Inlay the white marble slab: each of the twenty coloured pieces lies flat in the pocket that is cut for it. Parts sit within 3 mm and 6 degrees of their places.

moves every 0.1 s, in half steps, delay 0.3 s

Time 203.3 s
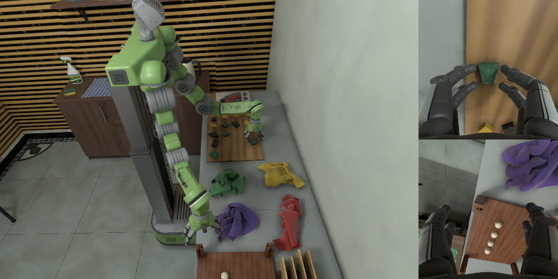C543 R481738366500600500596500528126t518426647i518574647m482574647r482426647e454701434 L556773538500600500401500489041t518528646i518471646m482472646r482528646e481713557

L498500502t500498500i500502500m500502500r500498500
Lt500496500i500504500m500504500r500496500
Lt500496500i500504500m500504500r500496500
L498498502t500496500i500504500m500504500r500496500
Lt500501500i500499500m500504500r500496500
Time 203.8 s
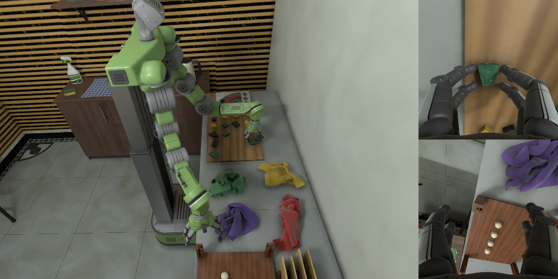C543 R481738366500600500596500528126t518426647i518574647m482574647r482426647e454701434 L555775539500600500401500489039t518527646i518472646m482473646r482527646e480714557

Lt500501500m500504500r500496500
Lm500504500r500496500
Lm500504500r500496500
Lm500504500r500496500
Lm500504500r500496500
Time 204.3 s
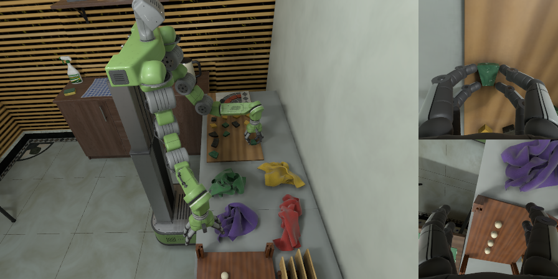C543 R481738366500600500596500528126t518426647i518574647m482574647r482426647e454701434 L555775539500600500401500489037t518526647i518473646m482479646r482521646e480714557

Lm500504500r500496500
Lt500499500i500501500m500501500r500499500
Lt500495499i500507499m500506498r500494498
Lt500492498i500512497m500511496r500489496
Lt500492498i500512497m500512496r500488496
Lm500511496r500489496
Lt500492498
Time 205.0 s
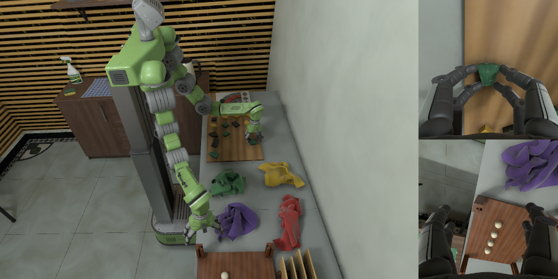C543 R481738366500600500596500528126t518426647i518574647m482574647r482426647e454701434 L555775539500600500401500489035t518525647i518474646m482483647r482517647e480714557

Lm500512495r500488495
Lt500492497
L498496502
L498480502i500512497
L497464504
L496454512500506500500
L494452525500514500500
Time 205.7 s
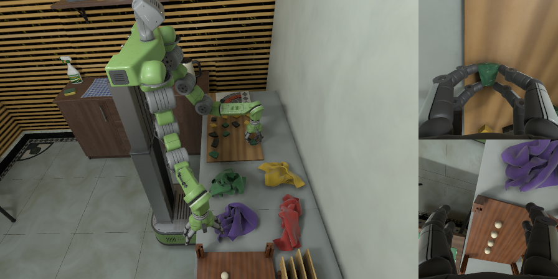C543 R481738366500600500596500528126t518426647i518574647m482574647r482426647e454701434 L555774538500600500401500489032t518524646i518475646m482484646r482516646e480714557

L485464556500528500500
L478478588500544500500
L473490607502556502500
L472496617502562502500
L472500619500564500500
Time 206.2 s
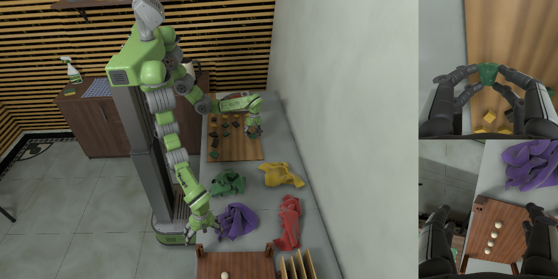C543 R481738366500600500596500528126t518426647i518574647m482574647r482426647e454700434 L554764544501600499400501500032t518524646i518475646m482484646r482516646e479714560

L469500621500564500500
L469500621502562500500
L470500619502562500500
L472502619502564500500
L471502621502564500500
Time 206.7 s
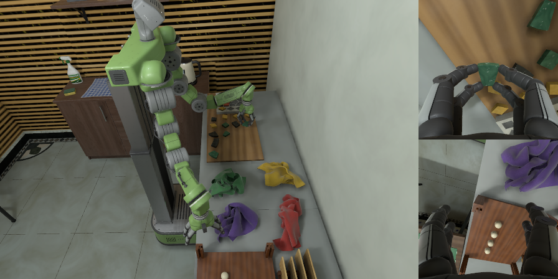C543 R481738366500600500596500528126t518426647i518574647m482574647r482426647e454700434 L547763575501600499416501554032t518524646i518475646m482484646r482516646e471716570

L469500621502564500500
L469500621502564500500
L469502621502564500500
L472506619504562501500
L473510609502558500500
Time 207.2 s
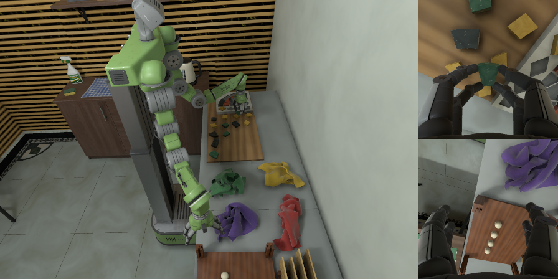C543 R481738366500600500596500528126t518426647i518574647m482574647r482426647e454700434 L539763607500600499460501592032t518524646i518475646m482484646r482516646e469715579

L475512595502550500500
L482512566502534500500
L489512535502518500500
L496506514502508500500
L497500504
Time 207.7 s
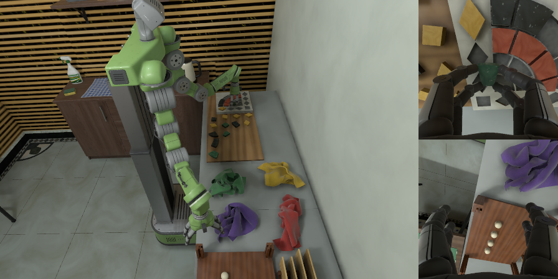C543 R481738367500600500596500528126t518426647i518574647m482574647r482426647e454700434 L532765636500600499514501599032t518524646i518475646m482484646r482516646e471711591

hold
hold
hold
L498504500
L498508500
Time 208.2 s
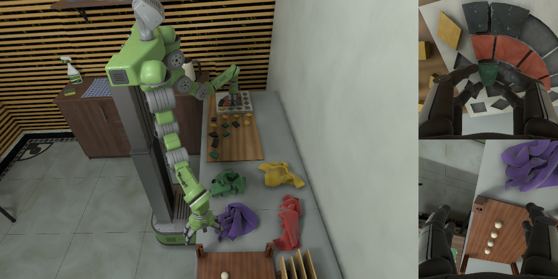C543 R481738366500600500596500528126t518426647i518574647m482574647r482426647e454701434 L531767641499600500523500597032t518524646i518475646m482484646r482516646e471710593

L496508499502498500500
L496508499
L498508500
L500508500
L498508500
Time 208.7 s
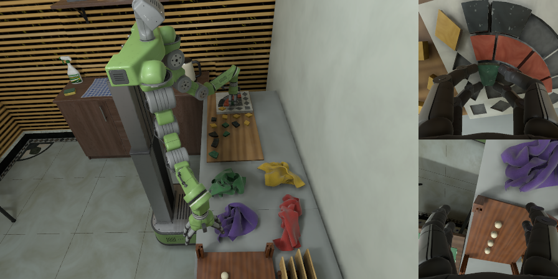C543 R481738367500600500596500528126t518426647i518574647m482574647r482426647e454701434 L531768641499600501522500598032t518524646i518475646m482484646r482516646e471711592

L498508500t500494498i500509497m500509497r500492497
Lt500498499i500503499m500503499r500497499
Lt500501500i500499500m500499500r500501500
Lt500501500i500499500r500501500
Lt500502500i500498500m500498500r500501500
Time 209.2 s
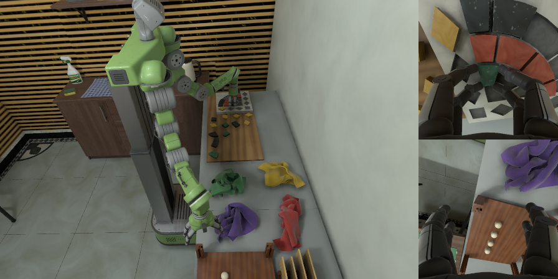C543 R481738367500600500596500528126t518426647i518574647m482574647r482426647e454701434 L531771641499600501522499598033t518524646i518475646m482484646r482516646e471711592

Lt500502500i500498500m500497500r500502500
Lt500505500i500495500m500492500r500507500
Lt500503500i500497500m500487500r500512500
Lt500501500i500499500m500486500r500509500
Lm500489500
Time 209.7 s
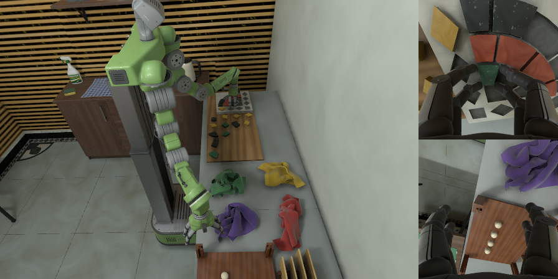C543 R481738366500600500596500528126t518426647i518574647m482574647r482426647e454701434 L531771641499600501522499598039t518527646i518473646m482481646r482519646e471711592

Lm500492500
hold
Lm500498500
Lm500500501
Lm500502501
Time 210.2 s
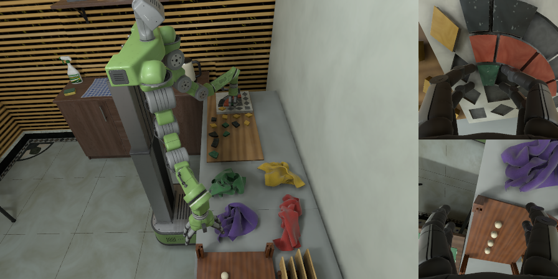C543 R481738366500600500596500528126t518426647i518574647m482574647r482426647e454701434 L531771641499600501522499598043t518529646i518470646m482466646r482529646e471711592

Lm500503501
Lm500504500
L498494502m500504500
L498482502m500505500
L498472502m500503500
L498468500
L498470500
L500478500
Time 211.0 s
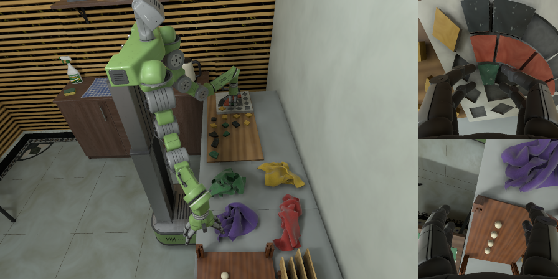C543 R481738366500600500596500528126t518426647i518574647m482574647r482426647e454701434 L531769641499600501522499598043t518529646i518470646m482469647r482529646e471711592

L498490500
hold
hold
L500498502
hold
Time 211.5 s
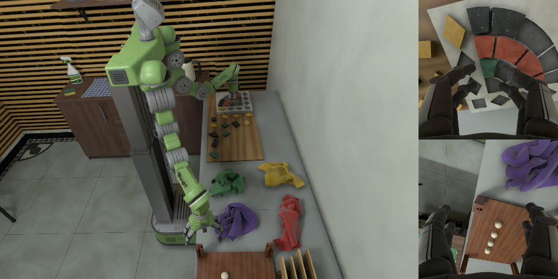C543 R481738366500600500596500528126t518426647i518574647m482574647r482426647e454701434 L530763641499600501522499598043t518529646i518470646m482471647r482529646e471710592

B499503500
B497510500
B494521500
L495502507498500498500 B490533500
B487543500
B485551500
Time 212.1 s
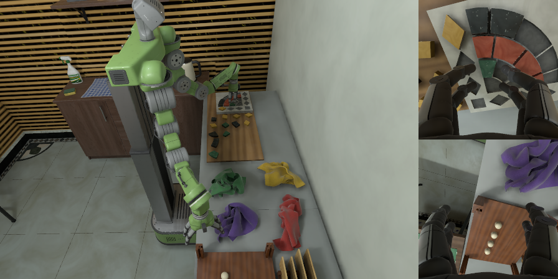C543 R481738367500600500596500528126t518426647i518574647m482574647r482426647e453700436 L530762642499600501522499598043t518529646i518470646m482471647r482529646e471710594

B484557500
L500500500 B483559500
B482560500
B482558500
B484554500
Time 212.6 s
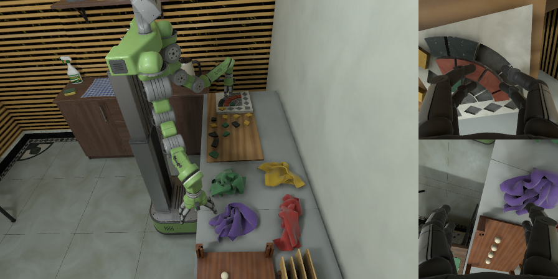C543 R473737393501600500596500528126t518426647i518574647m482574647r482426647e446700460 L523763667500600500522500598043t518529646i518470646m482471647r482529646e464710618

B486549500
B488541500
B491531500
B494520500
B497509500
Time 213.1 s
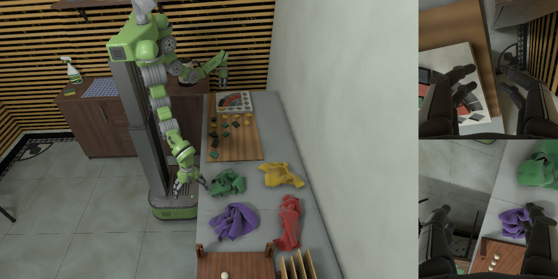C543 R464737423501600500596500528126t518426647i518574647m482574647r482426647e437701490 L514763697500600500522500598043t518529646i518470646m482471647r482529646e455710648

hold
hold
hold
hold
hold
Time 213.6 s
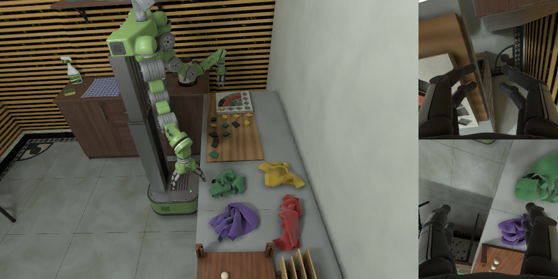C543 R461737433500600500596500528126t518426647i518574647m482574647r482426647e434701499 L511763707500600500522500598043t518529646i518470646m482471647r482529646e452710658

hold
hold
hold
hold
L498498490500508500500m500501500
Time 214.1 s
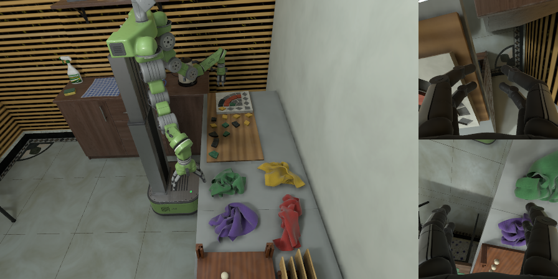C543 R462737432500600500596500528126t518426647i518574647m482574647r482426647e434701500 L511763706500600500522500598043t518529646i518470646m482471647r482529646e452710658

L498498475500518500500t500496500i500506499m500507499r500494499
L498498445500540500500t500499500i500502500m500502500r500498500
L499500415498564500500t500498500i500503500m500503499r500497500
L500500395498578500500t500500501i500499501m500498501r500501501
L502498383500586500500
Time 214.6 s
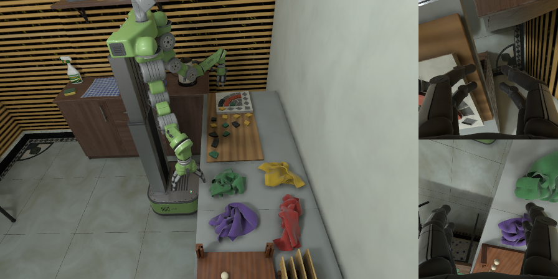C543 R462738432500600500596500528126t518426647i518574647m482574647r482426647e434701500 L511763704500600501528499596041t518528646i518472646m482473646r482528646e451711656

L506498382500588500500m500498500
L508500382498590502500
L512502384498590502500
L514502383498590500500
L516500385498588500500
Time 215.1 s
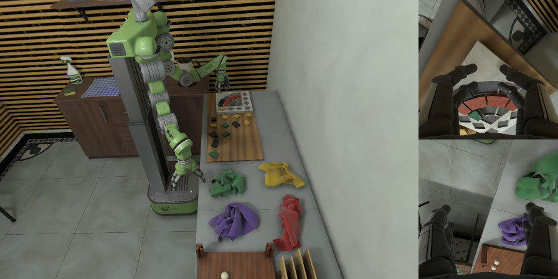C543 R461738432500600500596500528126t518426647i518574647m482574647r482426647e434701500 L512762676500600501584499554038t518527647i518473647m482473647r482527647e443714643

L514500383498588500500
L502500383498588502500
L487500387498588502500
L466500394496588499500
L442502402496588499500
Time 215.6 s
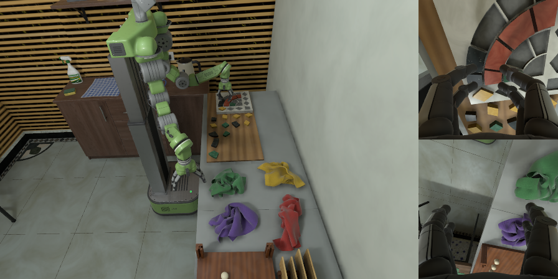C543 R462738432500600500596500528126t518426647i518574647m482574647r482426647e434701500 L516763643500600501596500473038t518527647i518473647m482473646r482527647e440713635

L420504415498590500500
L408510427498588502500
L410518438498580502500
L423526446498570502500
L449526464498548502500
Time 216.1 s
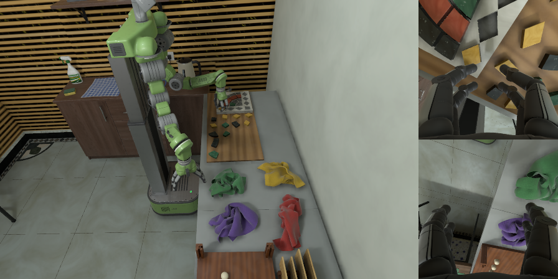C543 R462738432500600500596500528126t518426647i518574647m482574647r482426647e434701500 L505763615501600501544501410038t518527647i518473647m482473646r482527647e430713631

L472522482498526502500
L489514494
L496504499498502500500
hold
hold
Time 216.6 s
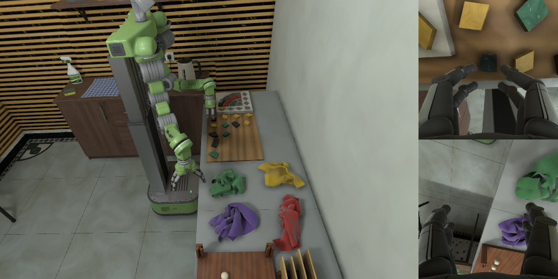C543 R461738432500600500596500528126t518426647i518574647m482574647r482426647e434701500 L488769603500600501491501400038t518527647i518473647m482473646r482527647e418713634

L499510504
L501522506500502500500
L501524506
L501520504
L500512502
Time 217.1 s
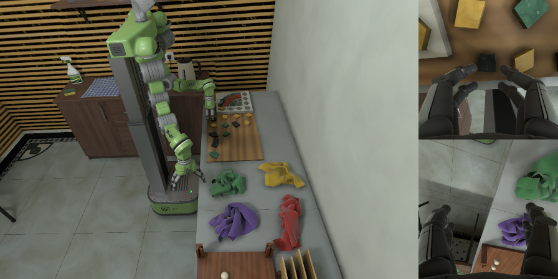C543 R462738432500600500596500528126t518426647i518574647m482574647r482426647e434701500 L488770602500600500490500401038t518527647i518473647m482473646r482527647e418714634

hold
hold
Lt500496500i500503500m500502501r500497500
Lt500494500i500505500m500504501r500495500
Lt500494500i500505500m500505500r500495500
Lt500499500i500505500m500506500r500495500
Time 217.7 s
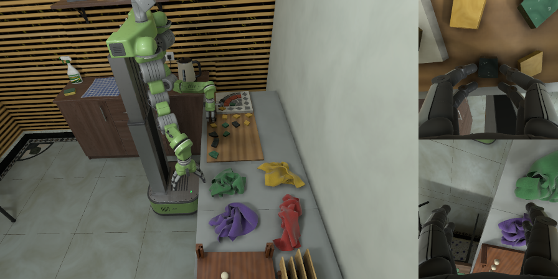C543 R462738432500600500596500528126t518426647i518574647m482574647r482426647e434701500 L488775603500600500489500401038t518527647i518473647m482473646r482527647e418715634

Lt500497499i500504499m500503499r500498499
Lt500493498i500509498m500507498r500494498
Lt500489496i500513495m500511496r500489496
Lt500489496i500514495m500511496r500489496
Lt500488496i500516495m500508497r500492497
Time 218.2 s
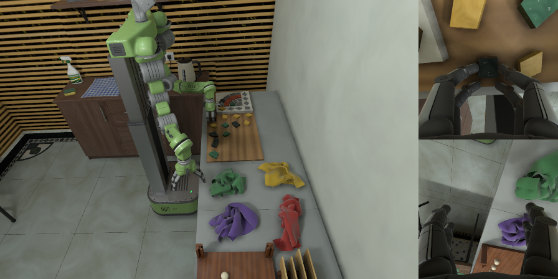C543 R462738432500600500596500528126t518426647i518574647m482574647r482426647e434701500 L488775603500600500489500401031t518523647i518476647m482479647r482521647e418715634

Lr500496499
Lm500501500
hold
hold
L498480502
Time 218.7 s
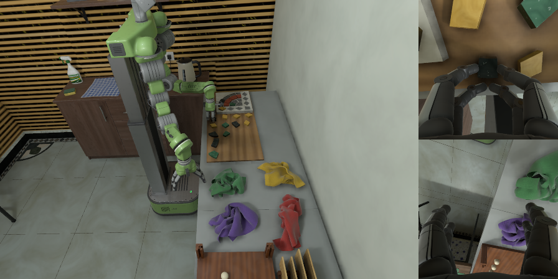C543 R462738432500600500596500528126t518426647i518574647m482574647r482426647e434701500 L488775603500600500489500401029t518521647i518476647m482491642r482508642e418715634

L498462502500498500500
L501454504500492500500
L509454509500482500500
L523464520500460500500
L536478528500438502500
L543490533500422502500
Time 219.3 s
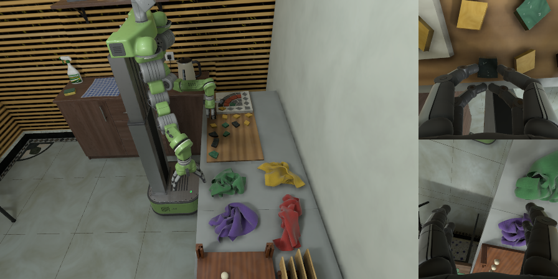C543 R462738432500600500596500528126t518426647i518574647m482574647r482426647e434701500 L488768603500600500491500400029t518521647i518476647m482491642r482508642e418713634

L547496538502414500500
L549498538502414498500
L549500538500414498500
L547500540500412500500
L545498539500412500500
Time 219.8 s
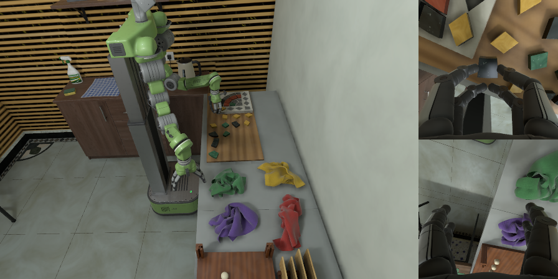C543 R462738432500600500596500528126t518426647i518574647m482574647r482426647e434701500 L498763610499600500548500413029t518521647i518476647m482491642r482508642e425713632

L540498545502414498500
L535498550502414498500
L528498555500414498500
L523498558500412498500
L521498558502412500500
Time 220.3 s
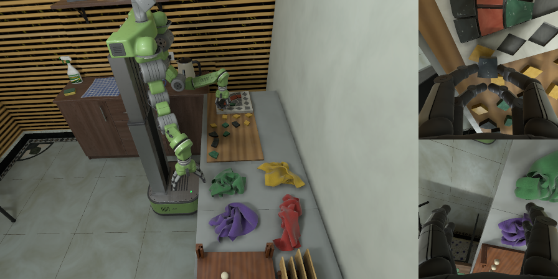C543 R462738432500600500596500528126t518426647i518574647m482574647r482426647e434701500 L511763621499600500597501476029t518521647i518476647m482491642r482508642e436714631

L521498558502414500500
L521500558502414500500
L521500558500414500500
L521498558500414498500
L523498558502414498500
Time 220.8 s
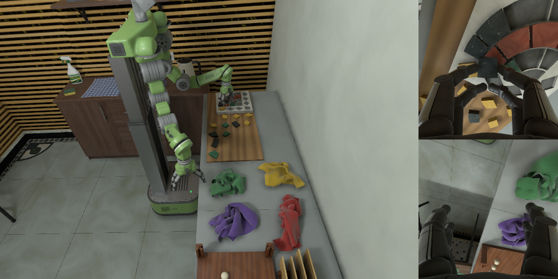C543 R462738432500600500596500528126t518426647i518574647m482574647r482426647e434701500 L518763636499600500584501555029t518521647i518476647m482491642r482508642e443715634

L524498556502412500500
L524498556500412500500
L526498557500412500500
L526498555502414500500
L526498555502414498500
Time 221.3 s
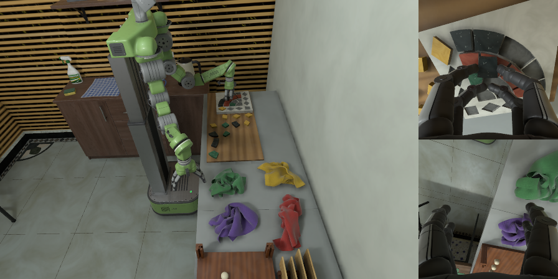C543 R462738432500600500596500528126t518426647i518574647m482574647r482426647e434701500 L525763651500600500517500599029t518521647i518476647m482491642r482508642e451715638

L526498555502414498500
L528498555500412500500
L528498553500412498500
L528502555502412498500
L528504553502414498500
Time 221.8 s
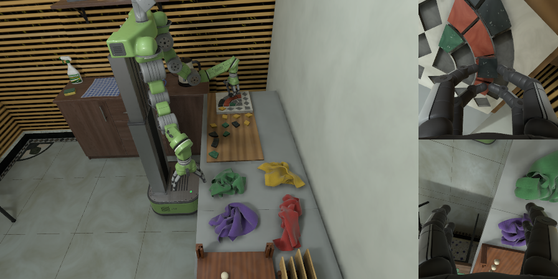C543 R462738432500600500596500528126t518426647i518574647m482574647r482426647e434701500 L533763666499600500439500579029t518521647i518476647m482491642r482508642e460712645

L527508549500422498500
L524510542500432498500
L514510528500454498500
L506510513500476498500
L499506504500490498500
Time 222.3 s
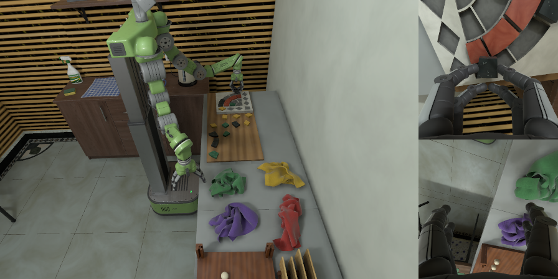C543 R462738432500600500596500528126t518426647i518574647m482574647r482426647e434701500 L541764680499600500401499511029t518521647i518476647m482491642r482508642e470706652

hold
L498498502
hold
hold
L498504498502500500500
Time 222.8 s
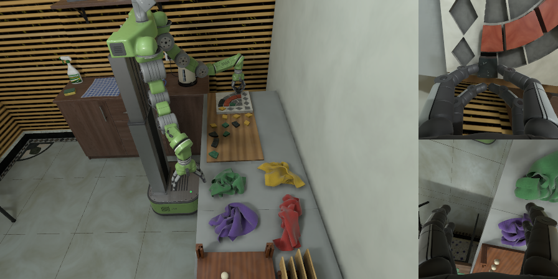C543 R462738432500600500596500528126t518426647i518574647m482574647r482426647e434701500 L543767684500600500401500487029t518521647i518476647m482491642r482508642e472704654

L496506497
L496508497
L498508498
L498508500
L498508500
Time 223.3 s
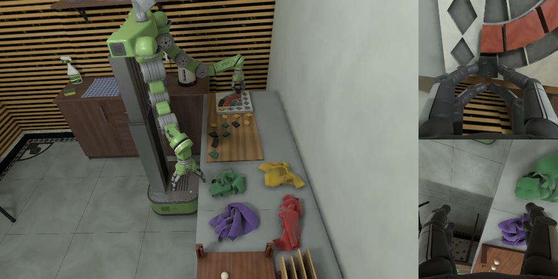C543 R462738432500600500596500528126t518426647i518574647m482574647r482426647e434701500 L543768684500600501401500487029t518521647i518476647m482491642r482508642e472704654

L498508500
L498506502t500492498i500512496
L498504502t500497499i500504499
Lt500501500i500499500m500499500r500501500
Li500498500m500498500r500502500
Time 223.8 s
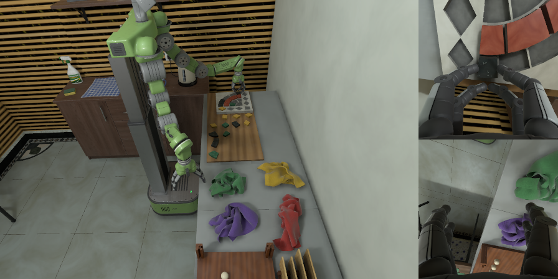C543 R462738432500600500596500528126t518426647i518574647m482574647r482426647e434701500 L543770684500600501401500488029t518521647i518476647m482491642r482508642e472704654

Lt500501499i500498500m500497500r500503500
Lt500502499i500497500m500497500r500503500
Lt500505500i500493501m500491502r500509502
Lt500506500i500491501m500487503r500514503
Lt500503500i500490500m500487503r500514503
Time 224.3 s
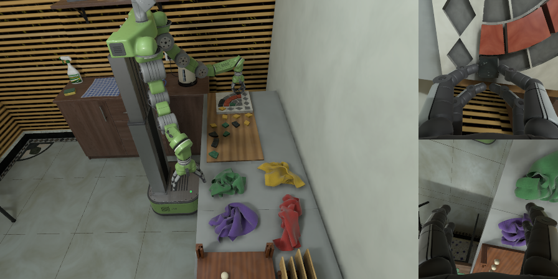C543 R462738432500600500596500528126t518426647i518574647m482574647r482426647e434701500 L543771684500600501401500488033t518524647i518475646m482489642r482510642e472704654

Li500492500m500491502r500510502
Li500494500m500494501r500506501
Lr500504501
hold
Li500498501
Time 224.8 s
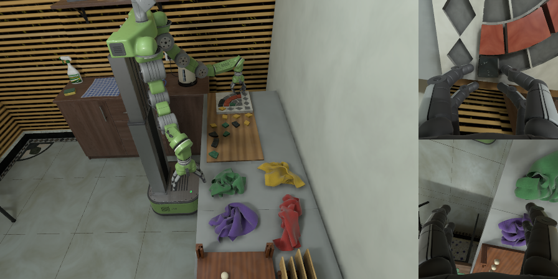C543 R462738432500600500596500528126t518426647i518574647m482574647r482426647e434701500 L543771684500600501401500488047t518529646i518467646m482474646r482526646e472704654

Li500499501
L498498500
L498488500i500500501
L498476500500502500500
L497468491500508500500i500504499
L495466479500518500500i500505499
L492476448500542500500i500505499
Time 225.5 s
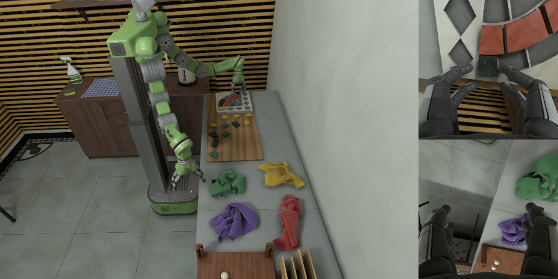C543 R462738432500600500596500528126t518426647i518574647m482574647r482426647e434701500 L543769684500600501401500488048t518529646i518465647m482472646r482529646e472704654

L488484419500564502500i500503500
L485492401500580502500
L486498393498588502500
L485502388498592502500
L485500390500590502500
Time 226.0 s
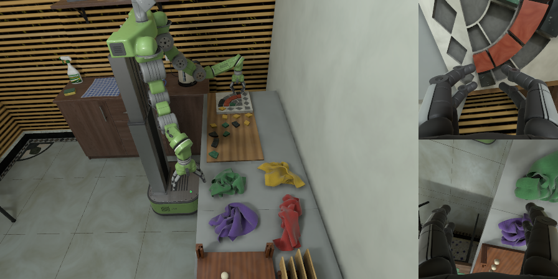C543 R462738432500600500596500528126t518426647i518574647m482574647r482426647e434701500 L542763670500600501403500525043t518529646i518471646m482472646r482529646e468707648

L485500388500590502500
L485500390498590502500
L485500390498592502500
L486500391498590500500
L485500390498590500500
